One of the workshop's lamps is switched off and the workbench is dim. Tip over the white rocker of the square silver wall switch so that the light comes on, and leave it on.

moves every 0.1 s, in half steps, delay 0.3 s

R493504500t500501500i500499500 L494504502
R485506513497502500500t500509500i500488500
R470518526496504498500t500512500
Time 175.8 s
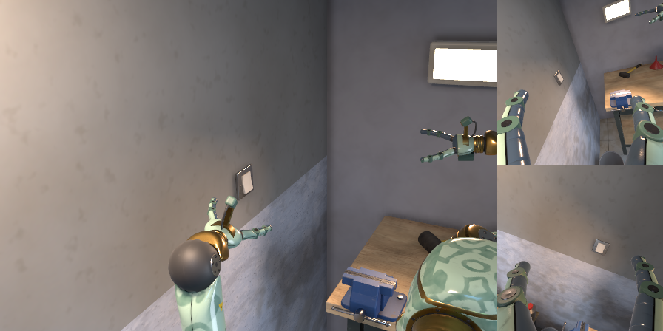C521 R590591501405507531527467590083t500450596i500549597e648645484 L490589427533509594586538466083t500550596i500451597e482645371

R451530542493508497500t500511499i500490499
R434542556490510497500t500508499i500490499 L493498500
R423550564488512496500t500506500i500489500
R419550566487512495500t500505500i500488500
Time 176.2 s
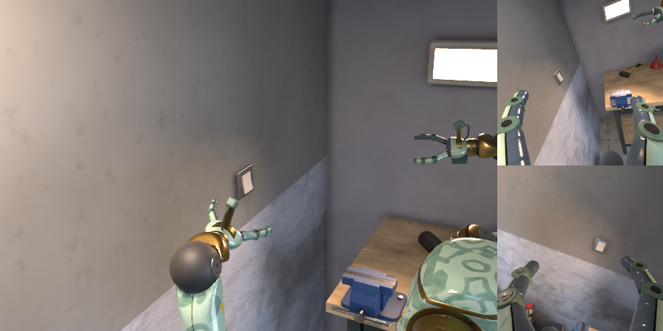C521 R586594505406508533529469590067t500461597i500538597e648646483 L490589427533508594586538466083t500550596i500451597e482646371

R419548566487512495500t500505500i500488500e499490506
R419550566488512496500t500506500i500488500e495492511
R421550565489512495500t500507500i500488500e493492515
R422548562489512495500t500508500i500495500
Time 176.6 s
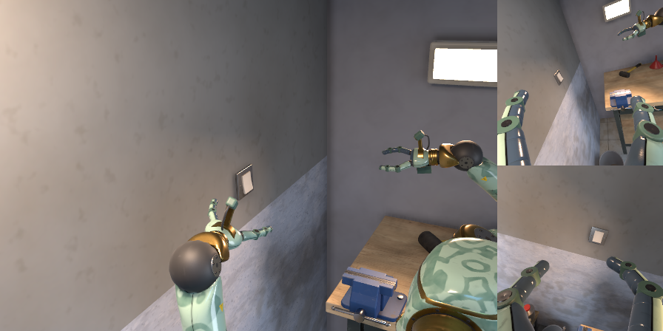C521 R570604518409515539535475590046t500468596i500526597e647641486 L490589427533508594586538466083t500550596i500451597e482646371

R422548562488514496500t500511500i500495500
R420550563489514498500t500512500i500496500
R420550563490512497500t500505499i500490497
R419548562489512495500t500517492i500472484
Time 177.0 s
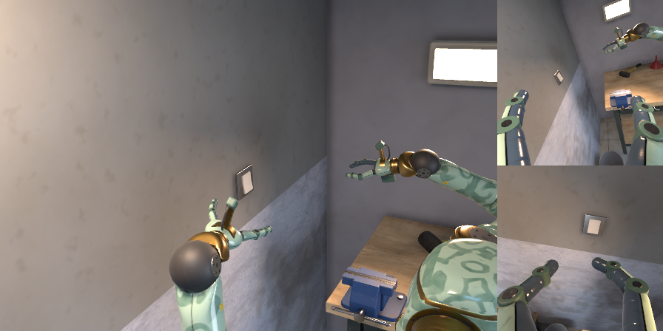C521 R554615531413521545542482589027t500477596i500515597e641635497 L490589427533508594586538466083t500550596i500451597e482646371

R419548562488512496500t500507498i500491496
R420548563488512496500t500516493i500484490
R420546563489512495500t500497503i500513506
R418544565489512495500
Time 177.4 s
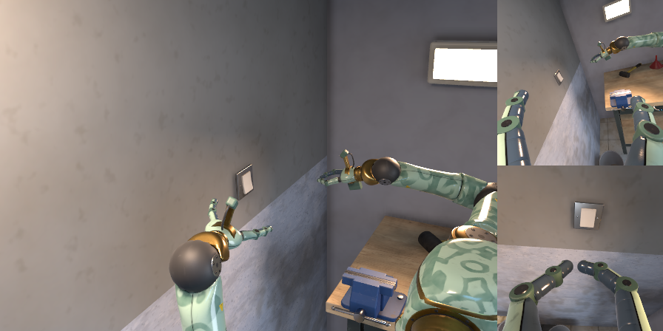C521 R538626545419528551550487586000t500492593i500499591e627629508 L490589427533508594586538466083t500550596i500451597e482646371

R417544566488512496500e449488514
R415542567488512496500e442484511
R416538569489510495500
R419536566489510495500
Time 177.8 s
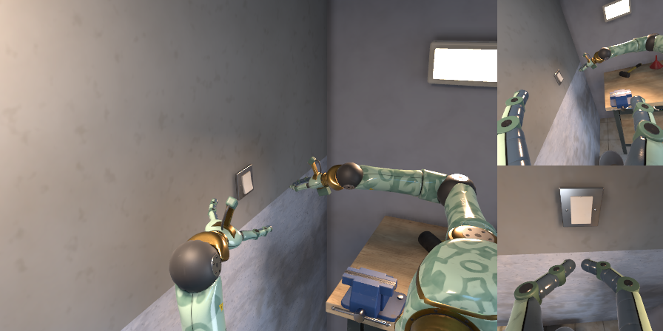C521 R521636558424535555557493582007t500490596i500508596e609627517 L490589427533508594586538466083t500550596i500451597e482646370

R429528559491510494500
R439522555492510496500
R451514549493508497500
R462508544496508498500
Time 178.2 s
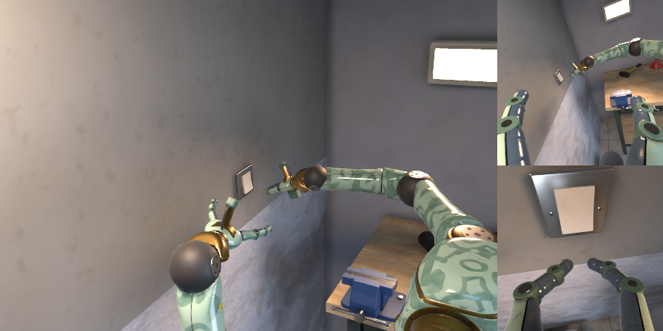C521 R504643570430541558563498578012t500489596i500511597e586625519 L489589427533508594586538466083t500550596i500451597e482646370

R474506536
hold
hold
hold
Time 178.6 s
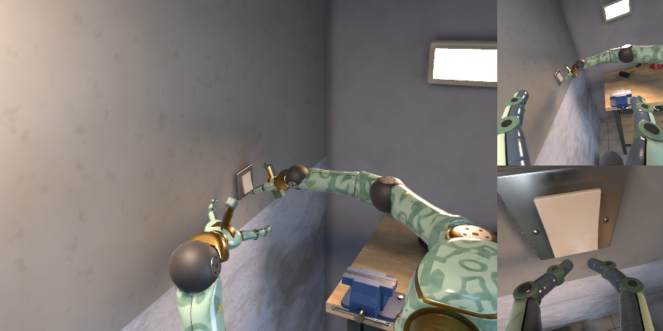C521 R496646577434545560567499574012t500489596i500511597e569626516 L489589427533508594586538466083t500550596i500451597e482646370

R487500519
R482500523
R477502523
R477502526
R475500527
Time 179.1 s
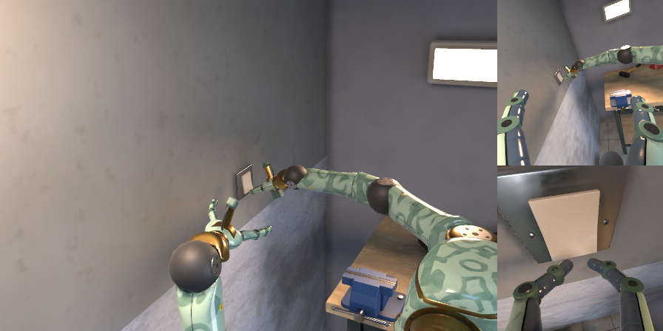C521 R495646578434545561567499574012t500489596i500511597e567627515 L490589427533508594586538466083t500550596i500451597e482646370

R475500527t500499500
R496498525500502500500 L497502502500500500500
R496498522
hold
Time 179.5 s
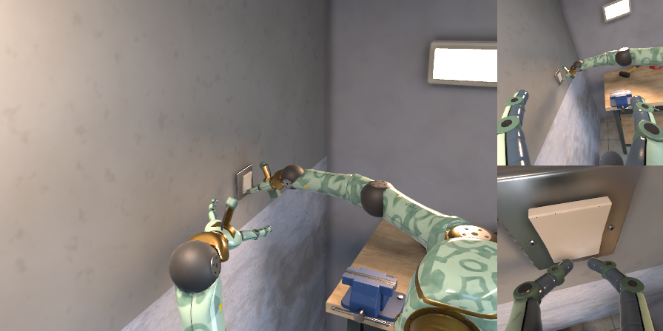C521 R493646578434545560567499574011t500489596i500511597e563628514 L490589427533508594586538466083t500550596i500451597e482646370

hold
R488500521
hold
R487502519499498498500t500497500i500503500 L493500500
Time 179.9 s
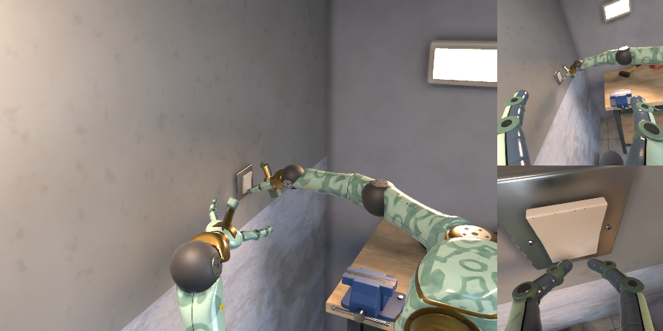C521 R494646579435545561568500573012t500488596i500511597e564627514 L490589427533509594586538466083t500550596i500451597e482646370

R503502505499496498500t500485500i500515500
R526502484499496498500t500474500i500526500
R554498472t500469500i500534500
R574494463t500478500
R583488454498498501500t500487499
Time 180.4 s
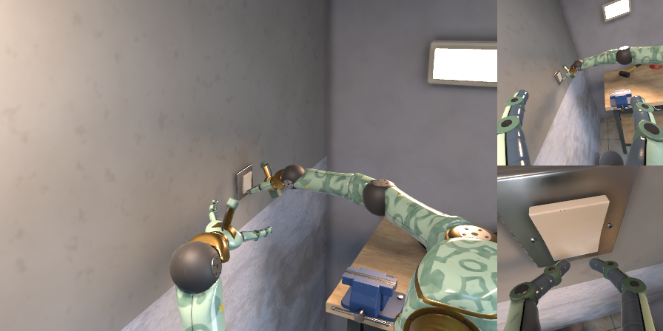C521 R495646578434545560567499574021t500483596i500515597e567627515 L489589427533508594586538466083t500550596i500451597e482646370

R583484451
R568484457
R549486468
R525492483
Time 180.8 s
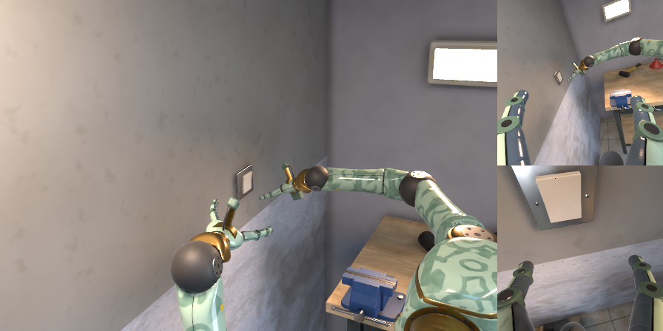C521 R511644568433545560567500575083t500452597i500548597e591625519 L490589427533509594586538466083t500550596i500451597e482646370

R507500495
hold
hold
hold
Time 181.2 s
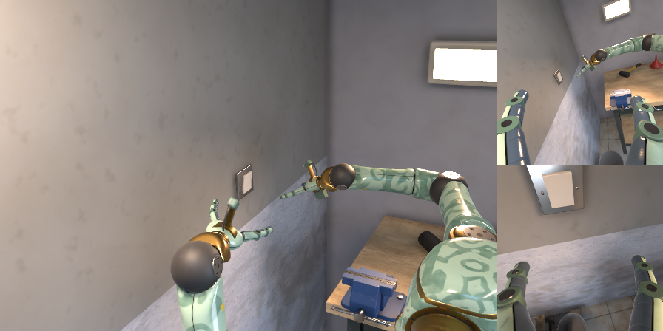C521 R524640561433545559566500575083t500450596i500549597e605626518 L490589427533509594586538466083t500550596i500451597e482646370

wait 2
R492504506
R490506507
R492504506
hold
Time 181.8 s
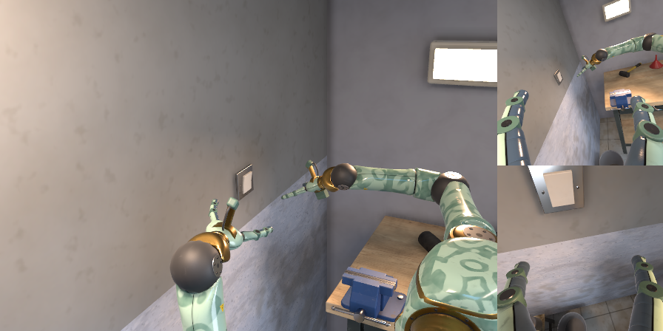C521 R524640561433545559566500575083t500450596i500549597e606626518 L490589427533509594586538466083t500550596i500451597e482646370

hold
hold
hold
hold
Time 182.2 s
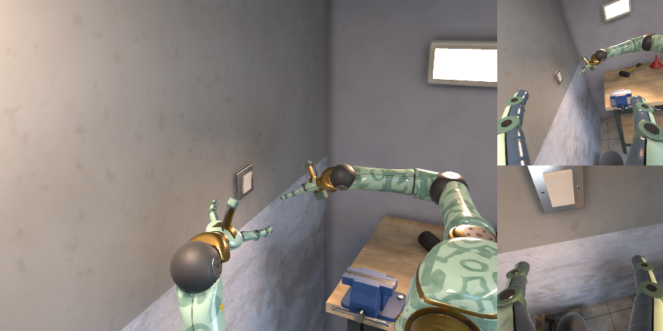C521 R523641561433545559566500575083t500450596i500549597e605626518 L490589427533509594586538466083t500550596i500451597e482646370

hold
hold
hold
hold
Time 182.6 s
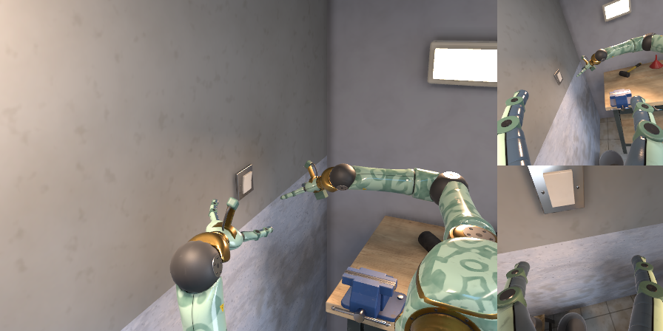C521 R523641561433545559566500575083t500450596i500549597e605626518 L490589427533509594586538466083t500550596i500451597e482646370

hold
hold
hold
hold
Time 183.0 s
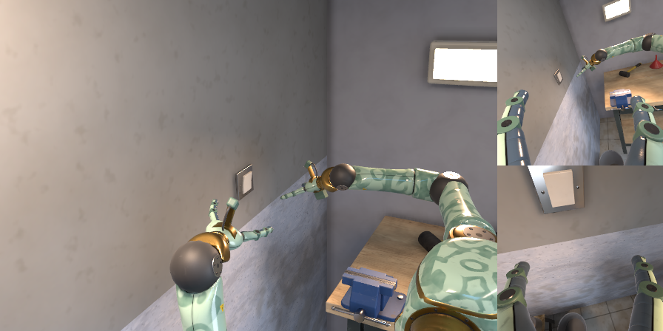C521 R523641561433545559566500575083t500450596i500549597e605626518 L490589427533509594586538466083t500550596i500451597e482646370

done
